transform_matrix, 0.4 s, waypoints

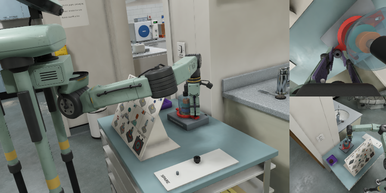R 755 111 87, 0 0 -100, 42 91 0, 25. Base. Camera 370 -918 547, 13 94 -32, 98 -18 -12
matrix: -0.908 0.420 -0.004 0.755 0.420 0.908 0.001 0.111 0.003 -0.001 -1.000 0.087; gripper: 0.025
base: 0.000 0.000 0.000

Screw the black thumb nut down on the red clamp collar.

matrix: -0.371 0.929 -0.002 0.755 0.929 0.371 0.003 0.111 0.003 -0.001 -1.000 0.088; gripper: 0.020
